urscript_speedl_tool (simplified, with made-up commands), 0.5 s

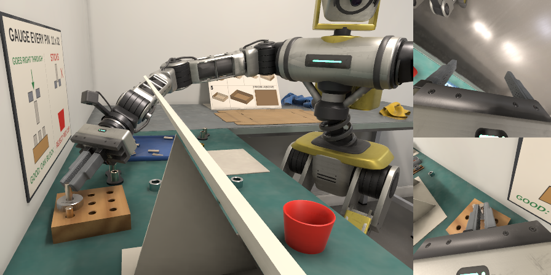R -227 223 470, -34 50 -80, -92 0 39, 10. L 505 136 316, 0 100 0, 71 0 -70, 110. Base. Camera 1096, 1 28 96, 100 -3 0

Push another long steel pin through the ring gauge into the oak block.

right: speedl(in_tool([-0.016, 0.000, 0.009, 0.00, 0.00, 0.00]), a=5)
right: rq_move(254)
left: speedl(in_tool([0.000, 0.000, 0.000, 0.00, 0.00, 0.00]), a=5)
left: rq_move(0)
set_base([0.000, 0.000, 0.000])
